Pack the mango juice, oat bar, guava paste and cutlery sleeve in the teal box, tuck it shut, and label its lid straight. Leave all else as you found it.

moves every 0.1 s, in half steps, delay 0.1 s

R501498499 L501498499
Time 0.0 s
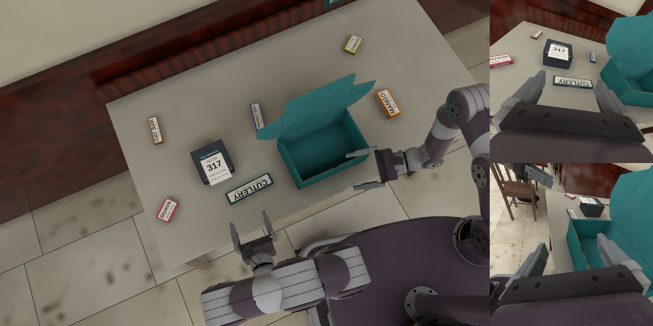C571 R564802344406534491478463590094e617713356 L485801308473531591594490532094e476720247

R503494503
R500488508
R497474520 L503498500
R495458532
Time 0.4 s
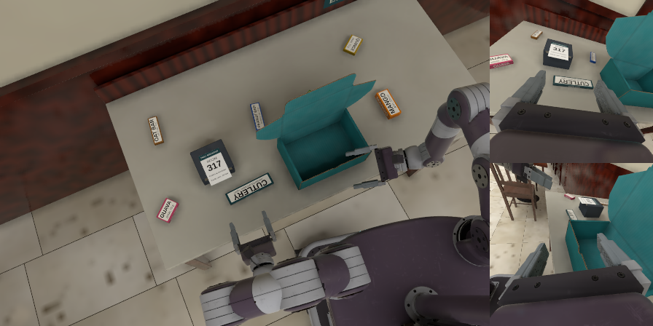C571 R563799346406534491478463590094e618710355 L485801308473531591594490532094e476720247

R494450540
R494448540
R495456532
R497470523
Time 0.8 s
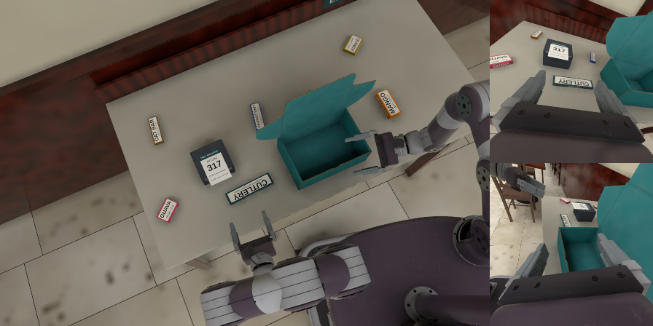C571 R562789354407534491478463590094e618700352 L485801308473531591594490532094e476720247

R498484513
hold
hold
hold
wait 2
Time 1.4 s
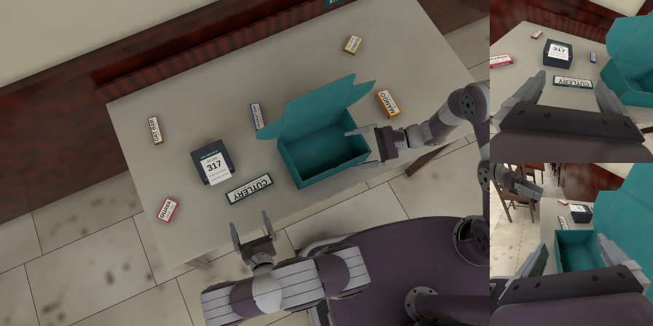C571 R561787356406534491478463590094e619698352 L485801308473531591594490532094e476720247

R504496499
hold
R503498497
R503500497
hold
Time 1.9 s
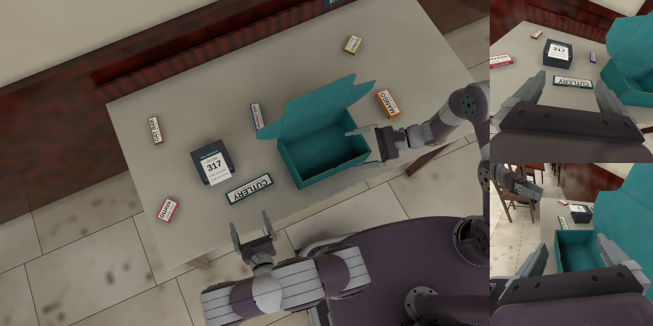C571 R561787356406534491478463590094e619698351 L485801308473531591594490532094e476720247

hold
R501498499503498500500
R500498497508496500500
R499500496514492500500
R499500493523488500500
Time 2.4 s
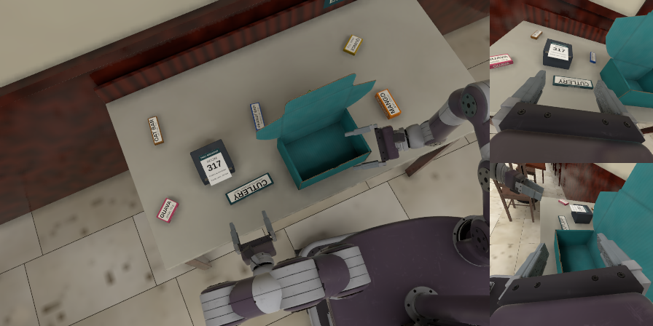C571 R561787355407535490476459588094e618698351 L485801308473531591594490532094e476720247

R497500491530482502500
R494500489537478503500
R495500486545474503500
R493500484551470503500
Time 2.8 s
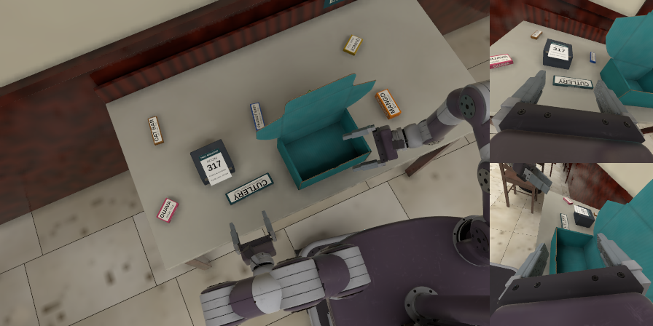C571 R560787353408536486465439571094e617697350 L485801308473531591594490532094e476720247

R492500486558466505500
R492502483564460508500
R492504480568456509500
R490502481573452512500
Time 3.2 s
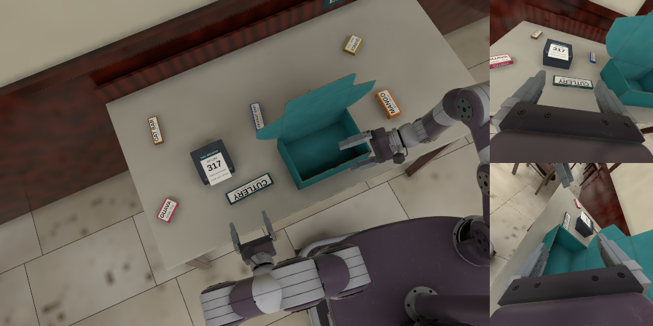C571 R557788350411541478455415526094e614696348 L485801308473531591594490532094e476720247

R490502481578448514500
R492504480580444517500
R492504480585440521500
R493504482587436521500
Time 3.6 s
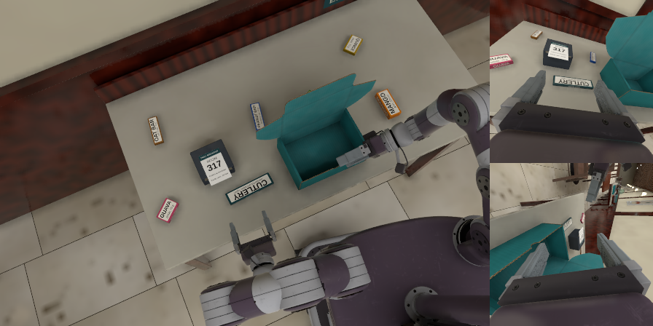C571 R555789346417547469468415457094e610695345 L485801308473531591594490532094e476720247

R493504482589434525500
R492504483589430528500
R492504483590426529500
R492504486589424531500
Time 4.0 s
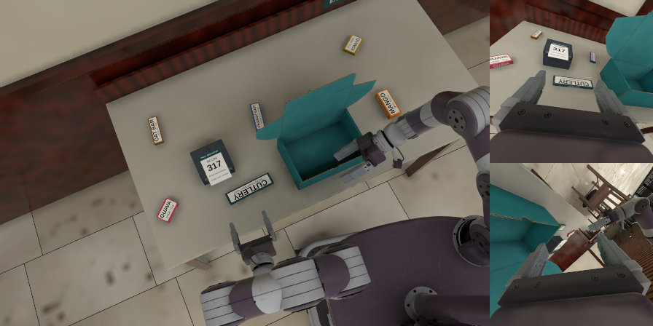C571 R552790342426556462525471408094e607693341 L485801308473531591594490532094e476720247

R492504489587420532500
R492504489587418535500
R492502489584418535500
R492502491582416535500
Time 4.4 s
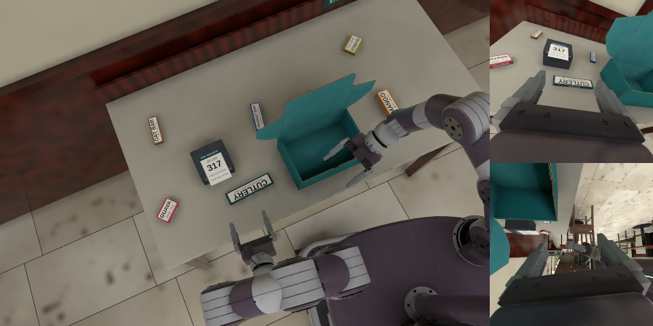C571 R550791339434563459569530435094e604691337 L485801308473531591594490532094e476720247

R492502494579416535500
R490500496574416536500
R490500496570416535500
R492500497569418533500
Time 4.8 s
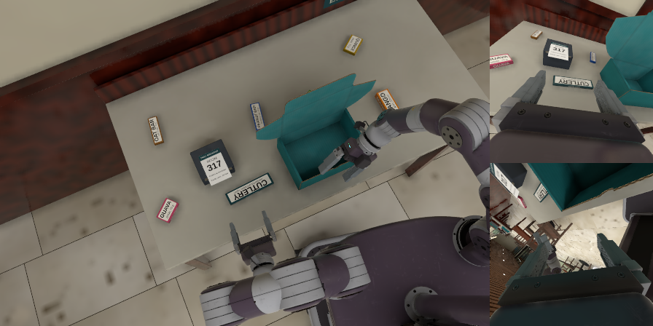C571 R548792338443571459573567514094e601690333 L485801308473531591594490532094e476720247

R490498498565422532500
R490496498559424529500
R490496498555426528500
R489496500551430526500
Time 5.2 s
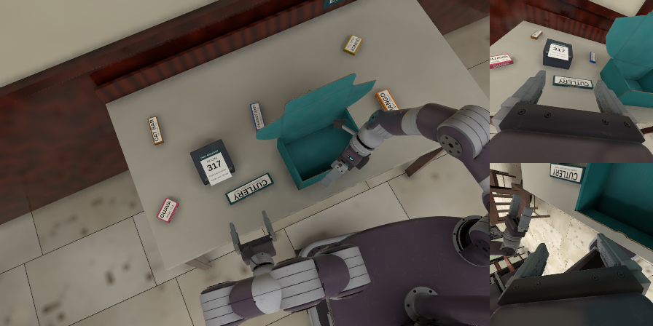C571 R545791338449578463523554581094e599689328 L485801308473531591594490532094e476720247

R492496500548436523500
R493496501542442520500
R493496501537446517500
R491496503532452516500
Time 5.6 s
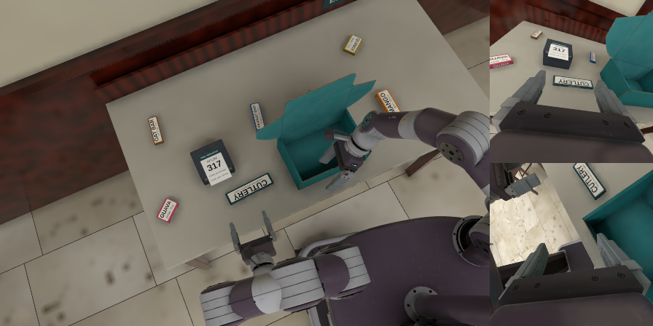C571 R543791338453581466481528594094e599688325 L485801308473531591594490532094e476720247

R494496500528460515500
R494496500522466512500
R497496500518474507500
R497498500514482506500
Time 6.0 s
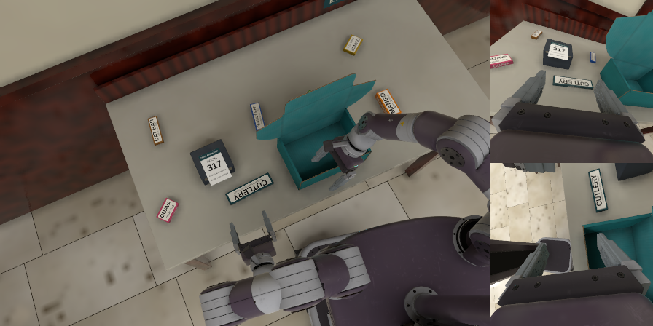C571 R541790338454584470450504587094e598688323 L485801308473531591594490532094e476720247

R500498500508488503500
hold
hold
R501498499
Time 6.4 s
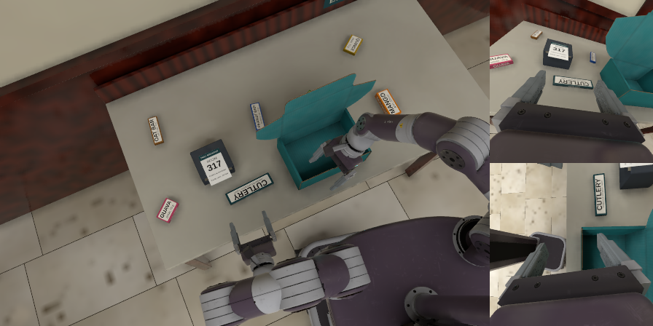C571 R540790338455584470445500584094e598688323 L485801308473531591594490532094e476720247

B500504499
B500513496
B499525493
R494500500500500500500 B499537490
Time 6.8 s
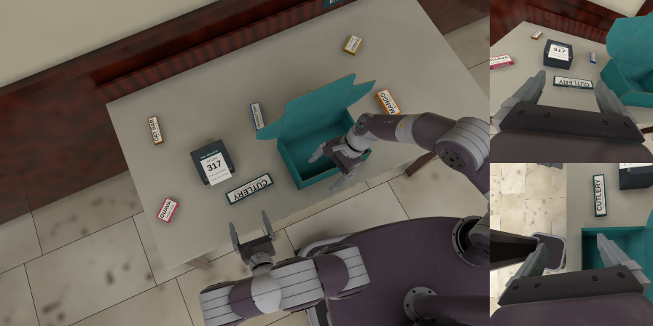C571 R537790338454584471447500585094e593688322 L481801308473531591595490531094e470720247

B499548487
B498555485
B498558484
B499558483
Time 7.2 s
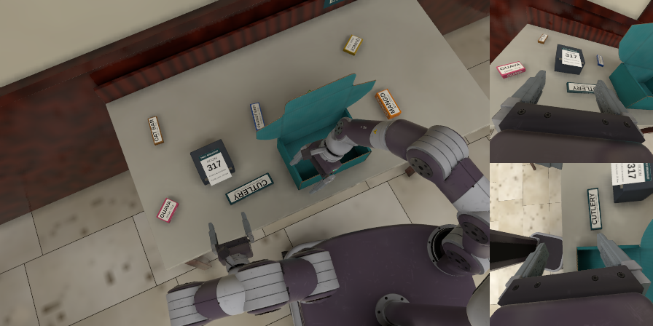C571 R520790335453584472450500586094e574688316 L463801307477531592596490527094e448720247

B499556484
B499552486
B499544488
R504498498 B499533490
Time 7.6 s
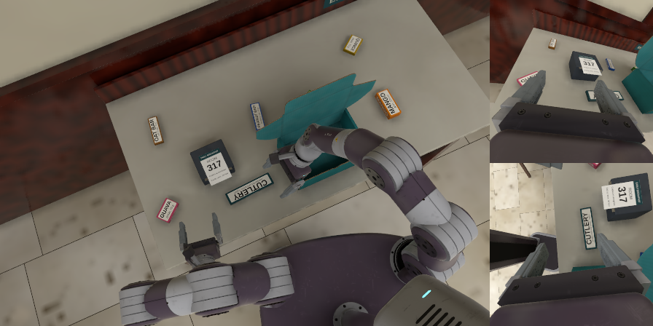C571 R500790333452584475454500589094e555688312 L442801308481531593597489523094e425720248

B499521494
hold
hold
hold
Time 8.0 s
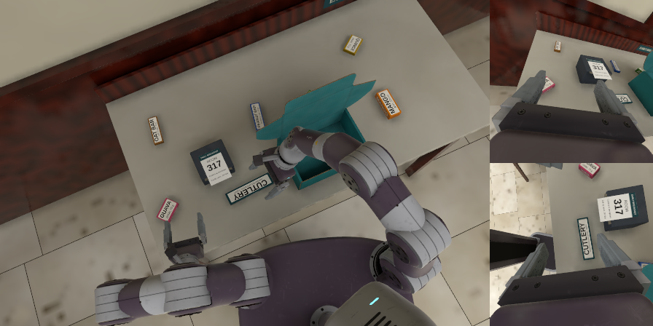C571 R494790332452584475455501589094e550688311 L435801308483531593597489521094e420719248

hold
hold
hold
hold
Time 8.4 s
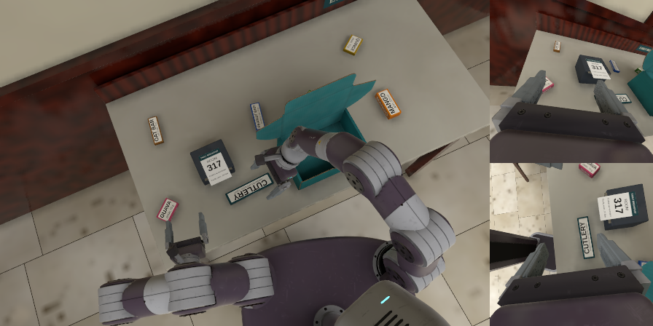C571 R494790333452584475455500589094e550688311 L435801308483531593597489521094e420720248

hold
R503500500 L503498500
R501508498e498510499 L501508498e500510500
R501524498e498526499 L501524498e500526500
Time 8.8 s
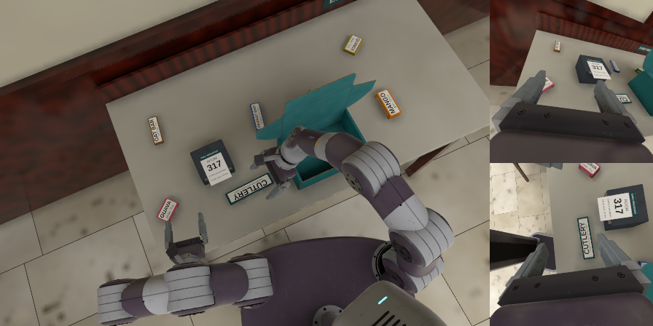C571 R494790333452584475455500589094e550689311 L436801308483531593597490522094e420720248

R501540498e499540502 L501540498e500542500
R503548500e497548503 L502548501e497550500
R503550500e497550503 L502550501e497552500
R503548500e499548502 L503548500e500550500
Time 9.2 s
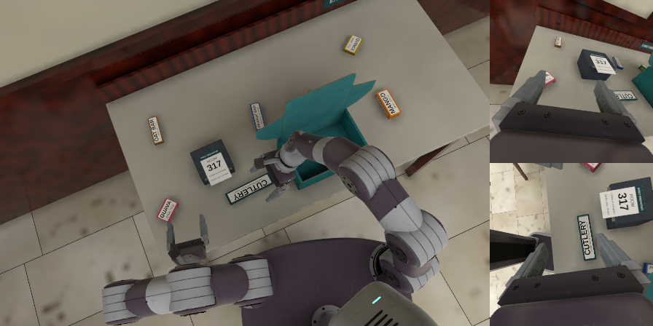C571 R494801332452584475455501589094e550699312 L436812308483531593597490521094e420731248

R501540498e501544498 L503540500e501542498
R501526498e502534494 L501526498e503526500
R503510500
hold
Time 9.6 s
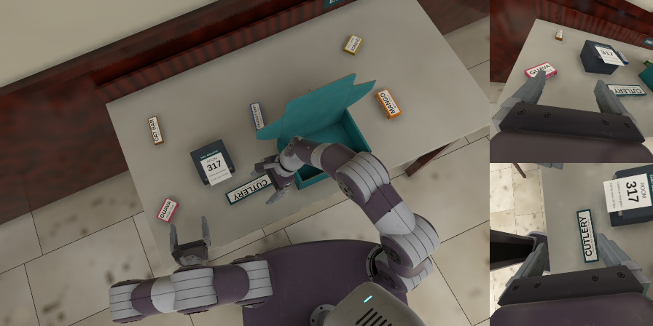C571 R494808332452584475455500589094e550706311 L436819308483531593597489522094e420737248

hold
L503500500
hold
R500500500500500500495
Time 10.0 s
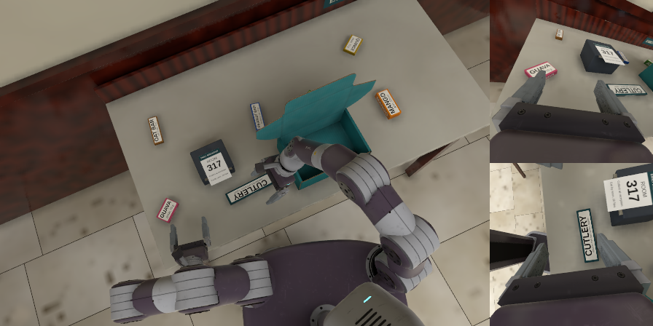C571 R494808333452584475455500589094e550706311 L436819308483531593597490522094e420737248

R496502507
R494504516500498500481
R487514531
R484524538502498501497
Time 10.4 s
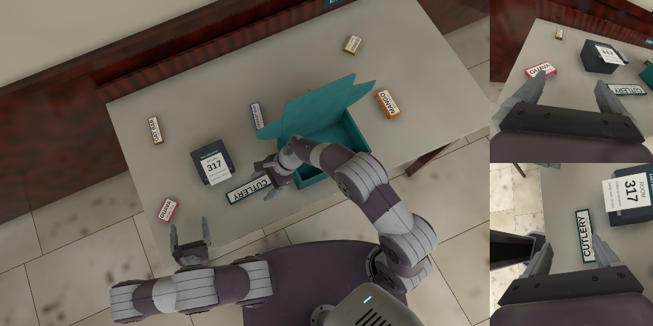C571 R493808335452584475454501589070e548708314 L436819308483531593597490522094e420737248

R485536534
R489544522
R495536512
R500522503
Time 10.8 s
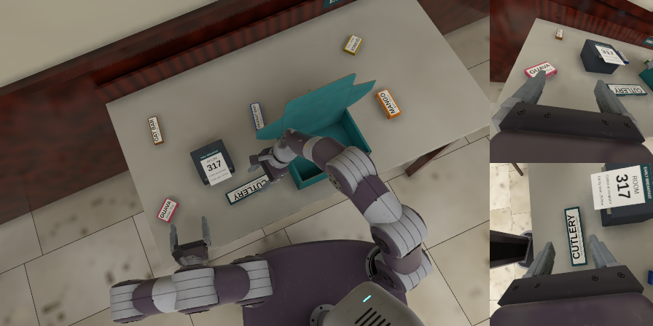C571 R490817341452584474453500588067e545716319 L436819308483532593597490522094e420737248

R501510498
R501502498
hold
hold
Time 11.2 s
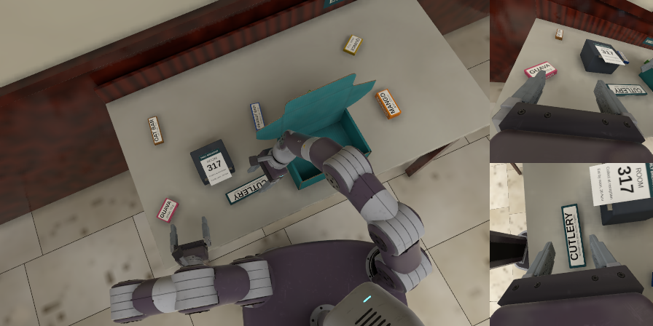C571 R490819342452584475454500589067e545717320 L436819308483531593597490522094e420737248

R503506500
R506518502500500500497
R508534506
R508548506500502500500
R502550504500504500497
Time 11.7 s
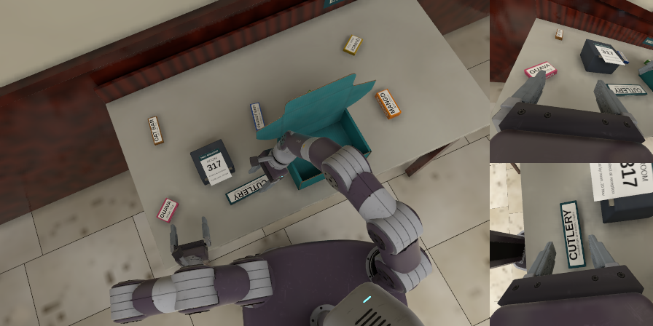C571 R491826343452584475454500589064e544723322 L436819308483531593597490522094e420737248

R496544499
R491530495502500501497
R491518495
R495508496502500501497
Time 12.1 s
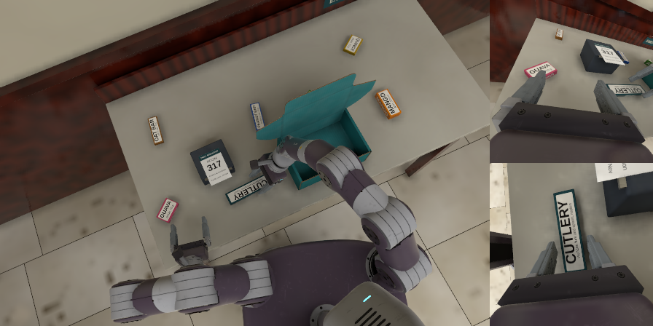C571 R489833342452584475455500589058e542729323 L436819308483532593597490522094e420737248

hold
R501498498500500500497
hold
R501498498500500500497
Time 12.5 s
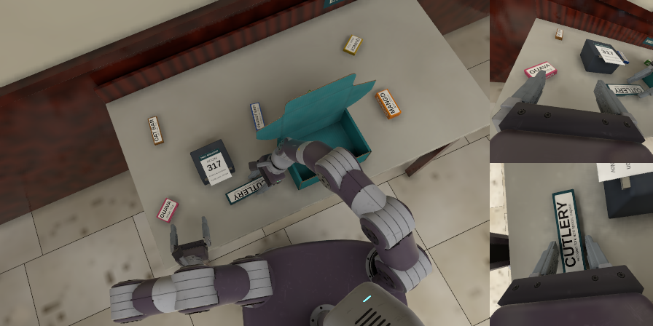C571 R489834342452584475455500589052e542729323 L436819308483531593597490522094e420737248

hold
R503498500500500500497
hold
R501498498500500500497
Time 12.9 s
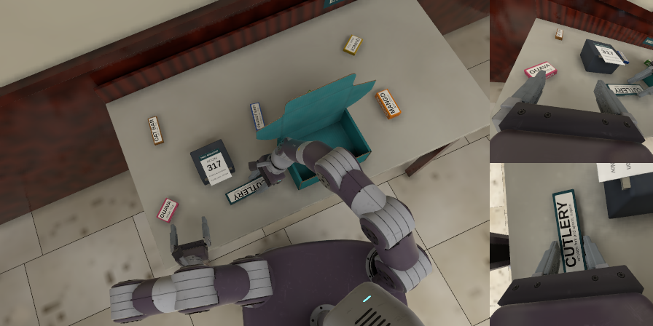C571 R489834342452584475455500589046e542729323 L436819308483531593597490522094e420737248

hold
R501498498500500500497
hold
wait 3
R503486500
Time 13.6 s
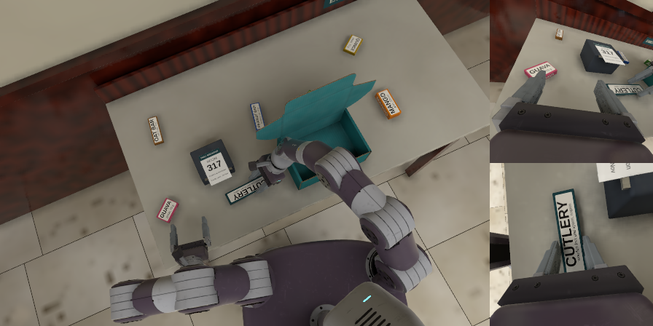C571 R489834342452584475455500589044e542729323 L436819308483531593597490522094e420737248

R504470498
R511444499
R520422501500502503500
R537412502
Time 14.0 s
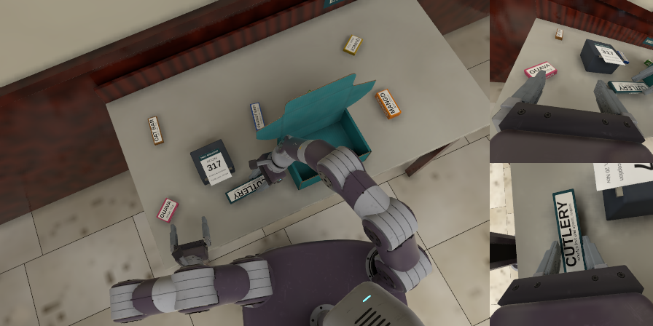C571 R490825342451584476455500589044e545720321 L436819308483531593597490521094e420737248

R553410505499502502500
R563412505
R569416505497500503500
R574422504
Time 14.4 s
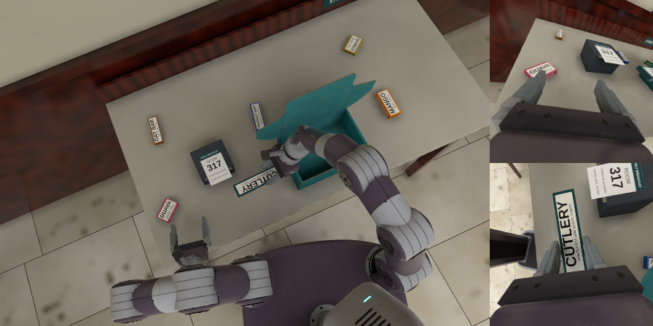C571 R501806344449583476456499590044e556705316 L436819308483531593597490521094e420737248

R581428505497500500500
R589436506497502500500
R593444504
R597452505
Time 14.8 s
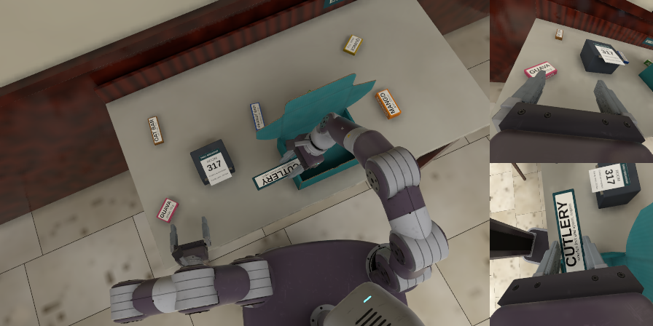C571 R519792345447582476458499591044e568696310 L436819308483531593597490521094e420737248

R600460510
R598480526500500497500
R591502544
R567528563500500497500
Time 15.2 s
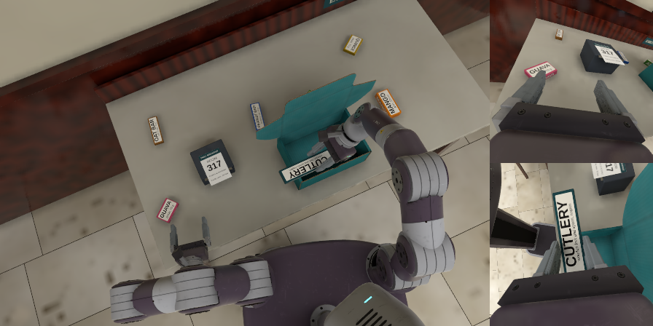C571 R539785349448582477458499591044e577694311 L436819308483531593597490521094e420737248

R541552576501500496500
R524570577501502496500
R515578572
R510590557
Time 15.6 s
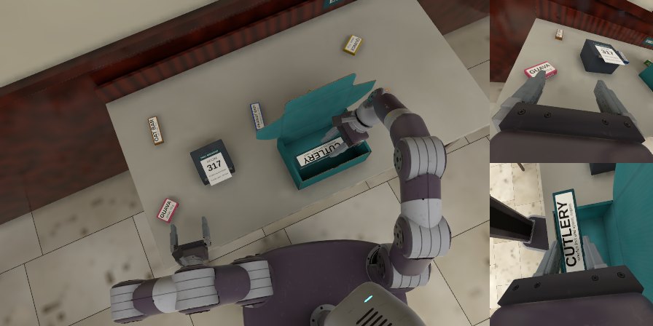C571 R547797365449583476458500591044e579707326 L436819308483532593597490522094e420737248

R507598539503500497500
R505602519
R502602507503502500500
R502588501
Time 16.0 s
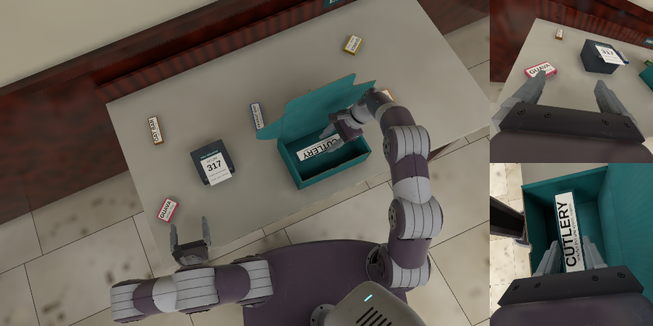C571 R548818372450583476458501591044e579723336 L436819308483532593597490522094e420737248

R500570500
R501550498
R501532498503500500519
R503514500
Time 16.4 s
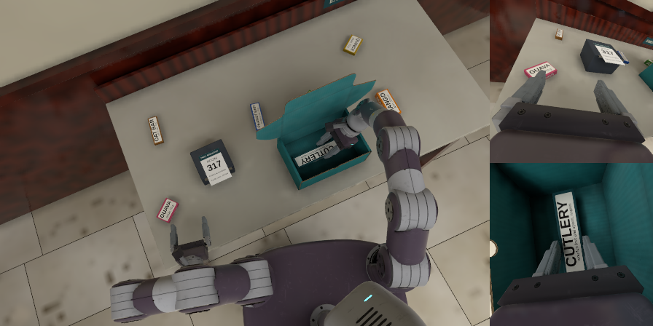C571 R548832372450584477459500591044e579732339 L436819308483532593597490522094e420737248

R501504498500500500500
hold
hold
hold
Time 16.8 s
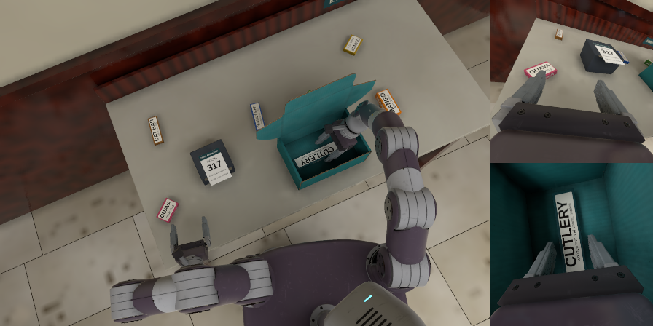C571 R548833372450584477459500591063e579732339 L436819308483531593597490522094e420737248

hold
L501498498499502504500
L501498498498506512500
L500496500498510519500
L499496502497512526500
L500496503496516533500
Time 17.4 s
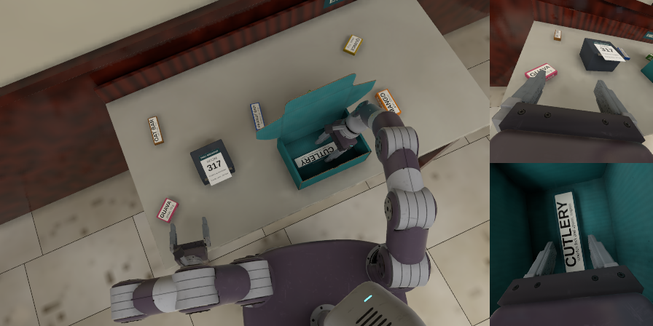C571 R548833372450584477459500591063e579732339 L435818308484531594599500516094e420736249

L502494501494520542500
L499494502493524549500
L499494502493526556500
Re500502500 L500492503493530562500e498488509
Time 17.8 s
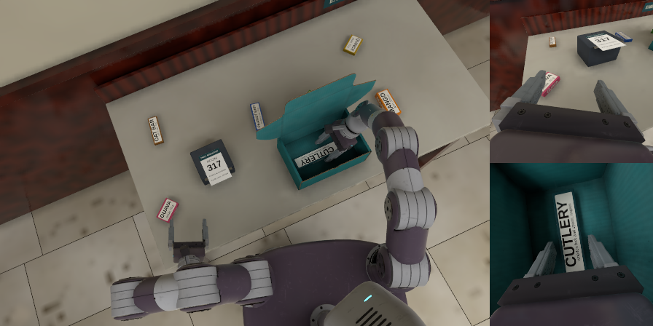C571 R548833372450584477459500591063e579732339 L435818309489531594594533500094e421734250

L499492504494534570500e497486510
L499494504494538576500e501486511
L497494503495540581500
L497492503496542587500
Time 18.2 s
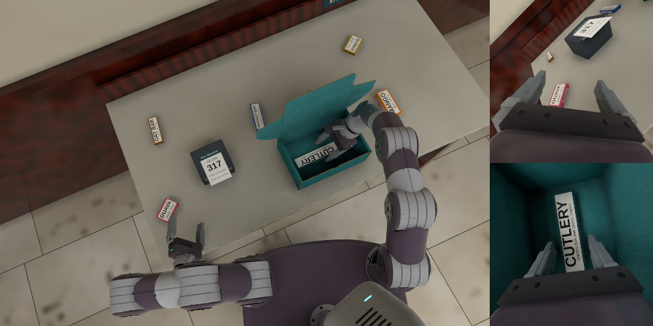C571 R548833372450584477459500591063e579732339 L434817310498532595561576476094e422731253

L496492502499544592500
L496492502501548597500e504482511
L494492501501550599500e503480513
L494492501503552603500e506478515
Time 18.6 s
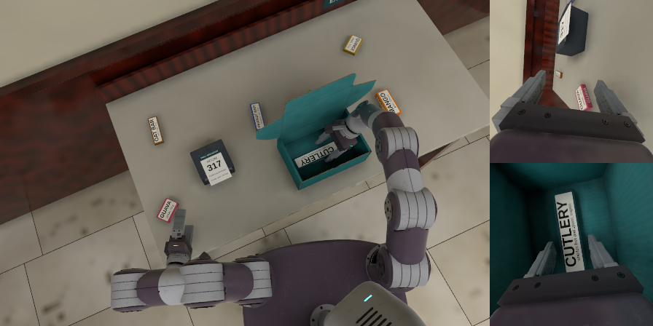C571 R548833372450584477459500591063e579732339 L433815311509534594476592468094e423727255

L494494501505556608500e507478514
L493492499508558610500
L490492500509560609500
L488494498512562608500
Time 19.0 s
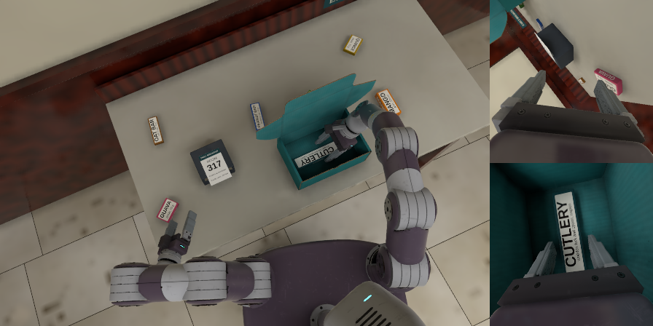C571 R548833372450584477459500591063e579732339 L431814311517539590415552494094e425722258

L488494498515566608500e508480512
L487492497515566608500e507478514
L485492496516566606500e511476512
L484492494518568603500e511480512
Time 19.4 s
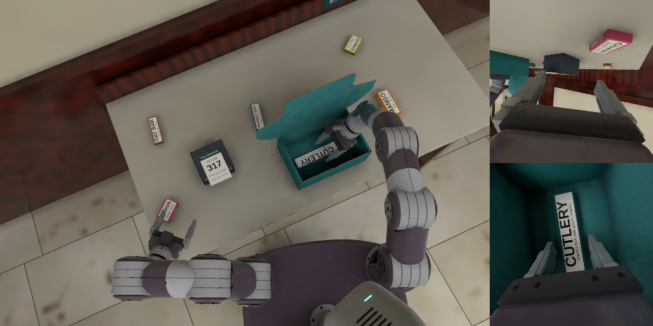C571 R548833372450584477459500591063e579732339 L428813311526549583419464546094e427718261

L483490496518570601500e510480510
L480490496519570596500
L480490496517570592500
L480490496518570588500
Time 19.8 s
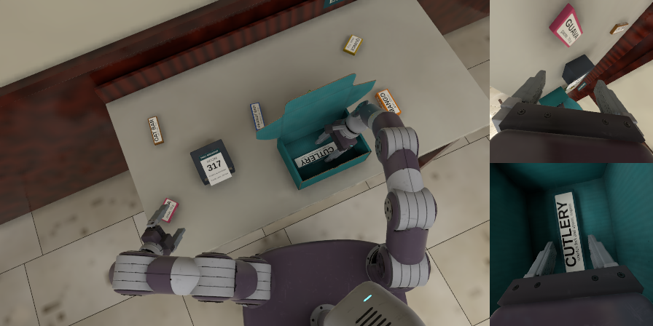C571 R548833372450584477459500591063e579732339 L424812311529556577483424562094e430714264

L478488498518568585500
L478488498518566579500e512482510
L480488496515564572500e509484508
L480488496515562567500e508488509
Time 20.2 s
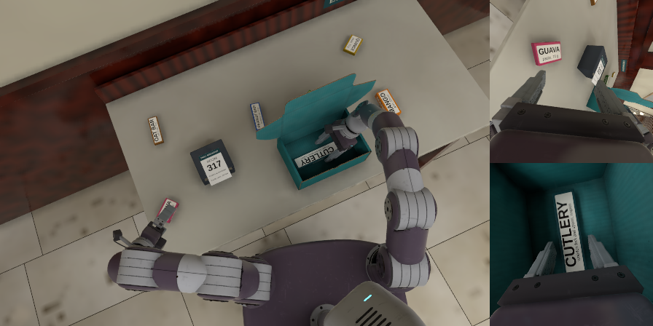C571 R548833372450584477459500591063e579732339 L418810310529566569566434535094e433710266

L481488498513558563500e509488508
L483486499511554556500
L483488499510550550500
L484490497510544545500
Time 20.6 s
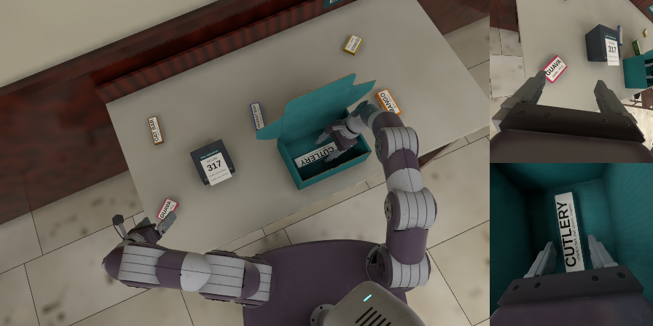C571 R548833372450584477459500591063e579732339 L414807310527572564595468496094e435708267

L486490499508540538500
L488490498505534532500
L491490498504528527500
L494492498503522521500
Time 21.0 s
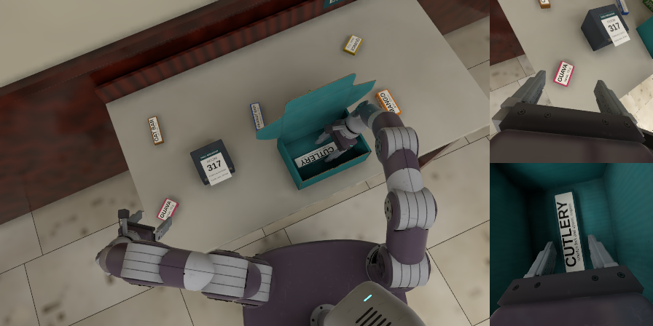C571 R548833372450584477459500591063e579732339 L411806310525575561596491472094e437707268

L496494499504514514500
L498496499502508507500
hold
hold
